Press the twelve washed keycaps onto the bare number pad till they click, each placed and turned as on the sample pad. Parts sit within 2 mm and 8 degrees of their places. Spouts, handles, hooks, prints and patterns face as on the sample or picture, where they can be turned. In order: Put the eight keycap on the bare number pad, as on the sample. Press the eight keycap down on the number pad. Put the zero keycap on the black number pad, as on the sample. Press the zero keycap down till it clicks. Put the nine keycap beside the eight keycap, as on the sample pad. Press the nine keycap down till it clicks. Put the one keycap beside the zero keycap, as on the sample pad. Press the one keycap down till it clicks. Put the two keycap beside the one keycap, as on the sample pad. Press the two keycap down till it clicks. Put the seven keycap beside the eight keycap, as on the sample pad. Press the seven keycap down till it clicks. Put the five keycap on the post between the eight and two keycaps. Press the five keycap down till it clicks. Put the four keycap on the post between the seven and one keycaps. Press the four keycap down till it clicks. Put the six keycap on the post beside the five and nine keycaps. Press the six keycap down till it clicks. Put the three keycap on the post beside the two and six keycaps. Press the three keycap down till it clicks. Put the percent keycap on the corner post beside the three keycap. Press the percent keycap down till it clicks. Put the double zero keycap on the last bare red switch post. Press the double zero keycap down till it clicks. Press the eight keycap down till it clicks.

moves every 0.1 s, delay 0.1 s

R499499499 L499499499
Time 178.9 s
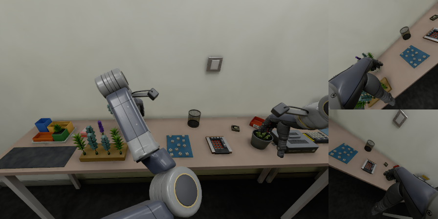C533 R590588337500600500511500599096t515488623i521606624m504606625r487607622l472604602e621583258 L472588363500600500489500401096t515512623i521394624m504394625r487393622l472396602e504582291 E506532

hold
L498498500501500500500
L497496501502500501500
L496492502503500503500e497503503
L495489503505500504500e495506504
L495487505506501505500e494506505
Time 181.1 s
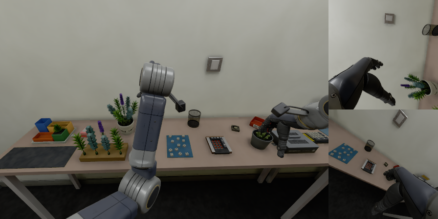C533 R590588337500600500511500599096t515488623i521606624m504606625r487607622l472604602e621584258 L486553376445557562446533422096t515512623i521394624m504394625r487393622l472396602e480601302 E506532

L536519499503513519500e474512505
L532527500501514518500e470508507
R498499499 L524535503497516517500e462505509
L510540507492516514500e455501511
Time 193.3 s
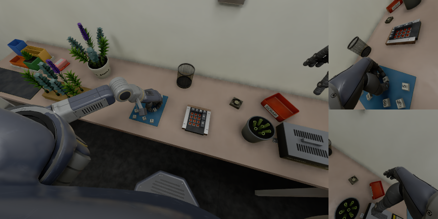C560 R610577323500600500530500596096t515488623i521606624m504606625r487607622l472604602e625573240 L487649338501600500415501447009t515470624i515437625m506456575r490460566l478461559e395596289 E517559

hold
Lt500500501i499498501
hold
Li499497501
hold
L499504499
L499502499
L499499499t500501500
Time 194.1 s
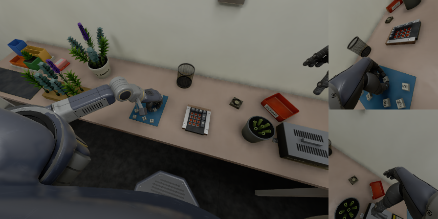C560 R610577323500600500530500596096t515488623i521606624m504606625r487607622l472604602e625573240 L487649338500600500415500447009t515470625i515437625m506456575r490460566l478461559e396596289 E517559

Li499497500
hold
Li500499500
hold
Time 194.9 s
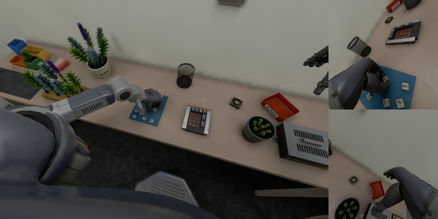C560 R610577323500600500530500596096t515488623i521606624m504606625r487607622l472604602e625573239 L487649338500600500415500447006t515468625i515438626m506456575r490460566l478461559e395595289 E517559

Lt501496498i501505498m500500498r500500499
Lm500500497r500499498l500500498
L500498499t500493498i501507498m500500497r500500497
L504490498501502500500t500493499m500500497r500500497l501500497
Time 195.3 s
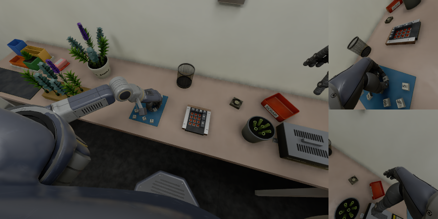C560 R610577323500600500530500596096t515488623i521606624m504606625r487607622l472604602e625573240 L487649338500600500415500447004t515467624i516439626m506456573r490460565l478461559e395595289 E517559

L511480497501506500500
L525476495500512500500
L539478493500519500500e522484543
L548483492500522500500
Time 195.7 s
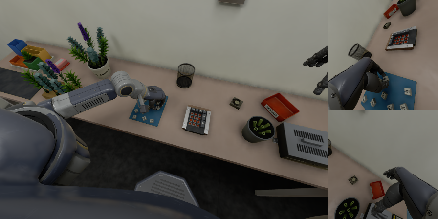C560 R610577323500600500530500596096t515488623i521606624m504606625r487607622l472604602e625573240 L493642337500600500410500456004t515467625i515440626m506456570r490460562l479461556e398592295 E517559

L551489492500524500500
L551494491500525500500
L551497491500524499500
L550501490500524499500e551497528
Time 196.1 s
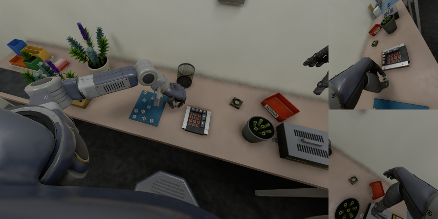C560 R609577323500600500530500596096t515488623i521606624m504606625r487607622l472604602e625573239 L515637333499600500400499491004t515467625i515440626m506456570r490460562l479461556e414588314 E517559

L548505491500523499500e552497523
L536508493500517499500
L521509495501510499500
L508505498501505499500
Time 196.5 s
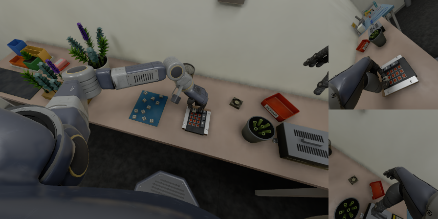C560 R609577323500600500530500595096t515488623i521606624m504606625r487607622l472604602e625573239 L535639330500600499403500523004t515467625i515440626m506456570r490460562l479461556e434587324 E517559

hold
L498500499
hold
hold
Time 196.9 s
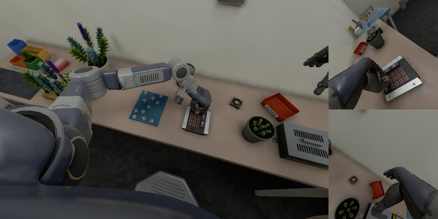C560 R609577323500600500530500596096t515488623i521606624m504606625r487607622l472604602e625573239 L537640330500600500404500527004t515467625i515440626m506456570r490460562l479461556e437588324 E517559

hold
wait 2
L498499499t502493498m500500499r500499499
hold
hold
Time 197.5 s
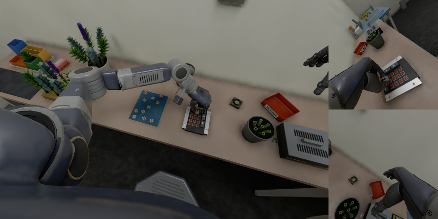C560 R609577323500600500530500596096t515488623i521606624m504606625r487607622l472604602e625573239 L537640330500600500404500527004t515467625i515440626m506456570r490460562l479461556e437588324 E517559

L499499500
hold
L499500499
L498506499
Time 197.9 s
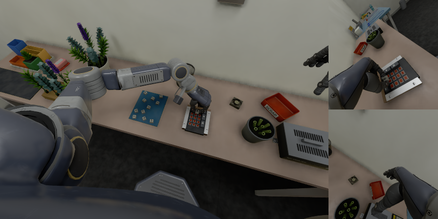C560 R609577323500600500530500596096t515488623i521606624m504606625r487607622l472604602e625573239 L537640330500600500404500527004t516466625i515440626m507456570r490459561l479461556e437588324 E517559

L498511499500499500500
L498511500
L498507500
L499503499
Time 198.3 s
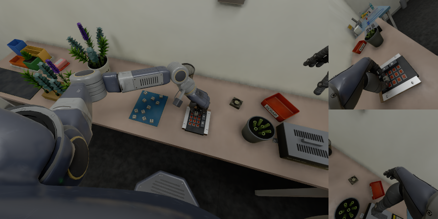C560 R609577323500600500530500596096t515488623i521606624m504606625r487607622l472604602e625573239 L537644330500600500404500526004t516466625i515440626m507456570r490459561l479461556e437590323 E517559

hold
hold
Lt500495499i501505499
Lt500498500i500502500
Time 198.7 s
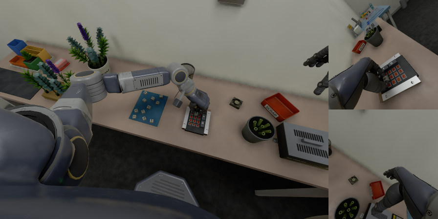C560 R609577323500600500530500596096t515488623i521606624m504606625r487607622l472604602e625573239 L537645330500600500404500526004t516466625i515439626m507456570r490459561l479461556e437591323 E517559

Lt500501500i500499500
Lt500502500i499498500
Lt500503500i499496500
Lt500505500i499495500
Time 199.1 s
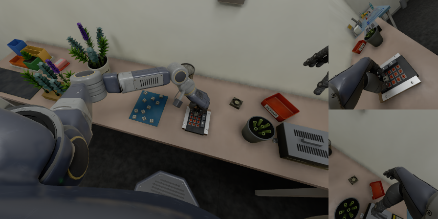C560 R609577323500600500530500596096t515488623i521606624m504606625r487607622l472604602e625573239 L537645330500600500404500526005t515468625i515439626m507456569r490459561l479461556e437591323 E517559

Lt500506499i499493499m500500502r500500502l500500502
Lm500501503
Lm500501503
Lt500501500i500496500m500500502r500500502l500500502
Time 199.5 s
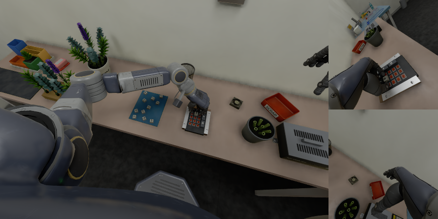C560 R609577323500600500530500596096t515488623i521606624m504606625r487607622l472604602e625573239 L537645330500600500404500526012t515473624i515435625m507456571r490459563l479461557e437591323 E517559

Lt500496500i501503500r500501502
Lt500495500i501504500m500500499r499500500l500500499
L499499499m500500498r500500498
L499495500m500500497l500500498
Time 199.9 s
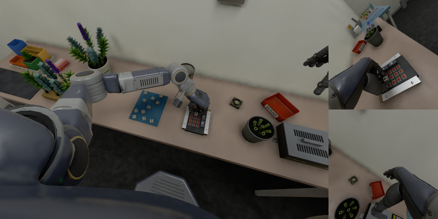C560 R609577323500600500530500596096t515488623i521606624m504606625r487607622l472604602e625573239 L537645330500600500404500526011t515471624i515434625m507457572r490459564l479461558e437591323 E517559

L498491500r500500498l500500498
L499493499t500502500i499500500m499500502r500500502l500500502
L499497499l500500502
Lm500500502l501501502
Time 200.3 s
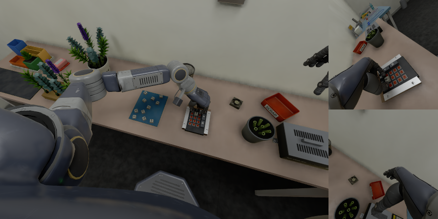C560 R609577323500600500530500596096t515488623i521606624m504606625r487607622l472604602e625573239 L537643330500600500404500526009t515470624i515436625m506457571r490460563l478461558e436590323 E517559

Lm500500502r500500502l501500501
L499499499t500505500i500495500
L501496499500500499500t500510500i500490500
L504493499499500496500
L509492498498500492500
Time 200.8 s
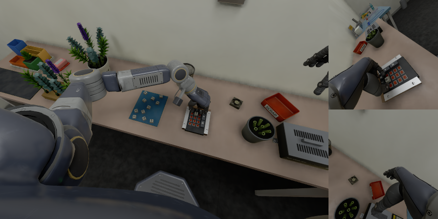C560 R609577323500600500530500596096t515488623i521606624m504606625r487607622l472604602e625573239 L537642330501600500404501526017t515476624i515431625m506457574r490460566l479461559e437590323 E517559

L512493498497500490500e501509496
L511495498497501491500
L507498498498501494500
L503499499
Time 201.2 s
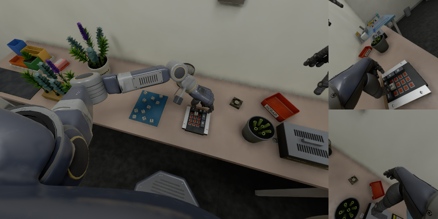C560 R609577323500600500530500596096t515488623i521606624m504606625r487607622l472604602e625573239 L542639329513599496405514527026t515481624i515425625m506457574r490460566l479461559e437593322 E517559

hold
L499499499
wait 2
L499503498
L500507497
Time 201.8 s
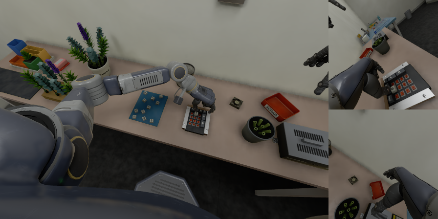C560 R609577323500600500530500596096t515488623i521606624m504606625r487607622l472604602e625573239 L543639329515599495405516527026t515481624i515425625m506457574r490460566l479461559e437594321 E517559

L500508498
L499508499500500499500
L499509499
L499510499
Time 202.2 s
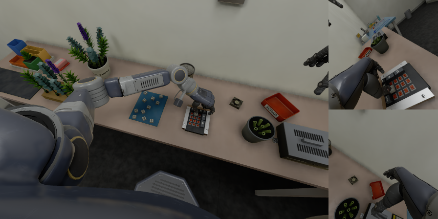C560 R609577323500600500530500596096t515488623i521606624m504606625r487607622l472604602e625573239 L544642329516599495405517527026t515481624i515425625m506457574r490460566l479461559e437596320 E517559

L499514499
L499516499t500505501
L498516499t499508502
L499518499t499510503
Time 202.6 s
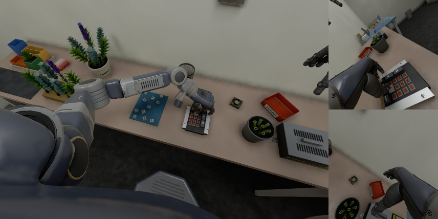C560 R610577323500600500530500595096t515488623i521606624m504606625r487607622l472604602e625573240 L544643330516599496405517526019t516475622i515425625m506457574r490460566l479461559e438597321 E517559

Lt499513503
Lt498515503
Lt498517503
Lt497518504
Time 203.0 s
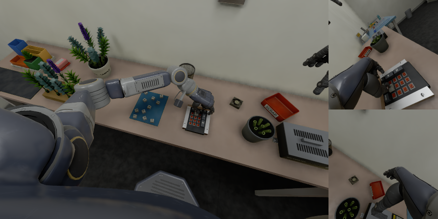C560 R610577323500600500530500596096t515488623i521606624m504606625r487607622l472604602e626573241 L544643330516599496405516526018t516473622i515425625m506457574r490460566l479461559e439597321 E517559

L499515498t498508503i500504500
L499504498t498501502i500508500e498500499
L497493499500500499500t499502501i501504500m500500499r500500499l500500499
L489485502500495499500t499500500i500503499m500500498r500500497l500500498
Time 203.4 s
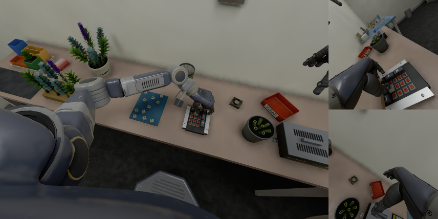C560 R610577323500600500530500596096t515488623i521606624m504606625r487607622l472604602e625573241 L544643330515599496405516527017t516474623i515427625m506457574r490460566l479461559e438596322 E517559

L478482505500490500500t500497499i500503499m500500497
L461485509501483501500m500500497r500500497l500500498
L448490514501477503500t500498500i500502500l500499498e451493483
L442495517500474503500t500498501i500502501m500500503r500500503l500500502e450492478
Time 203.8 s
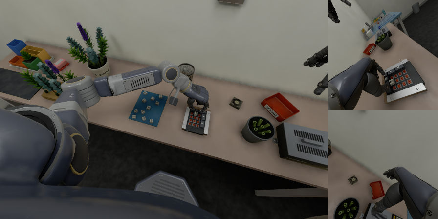C560 R609577323500600500530500596096t515488623i521606624m504606625r487607622l472604602e624573239 L537638331514599497402515516014t515474624i515432625m506457571r490460563l479461557e426594318 E517559

L442498519499474504500
L443501519499474504500i500503501
L443503518499473504500t500497499i500503499m500499500r499500500
L443505517498473504500t499500500i499501500m500499501r499500500e471499468
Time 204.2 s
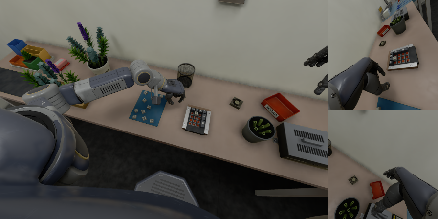C560 R610577323500600500530500596096t515488623i521606624m504606625r487607622l472604602e625573239 L509636340509600503404509473011t516471624i516434626m506457574r490460566l479461559e407592306 E517559

L443506518498474504500t499500500
L443510519498475504500m500500501r500500501
L447514517497476503500
L462517512498482503500i500501500
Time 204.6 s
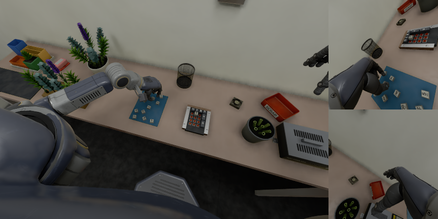C560 R610577323500600500530500596096t515488623i521606624m504606625r487607622l472604602e625573240 L484639349503600502422503437010t515471624i515435626m506456574r490460566l478461559e395593291 E517559

L479516506499490502500e498504490
L491509502500496501500
hold
hold
